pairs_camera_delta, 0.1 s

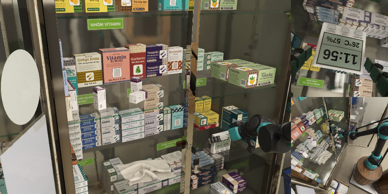R 347 190 1243, -36 31 88, -90 15 -42, 116. Camera 654, 0 -94 -33

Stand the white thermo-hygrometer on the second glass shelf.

position x=+0 y=+0 z=+0 grip=-26
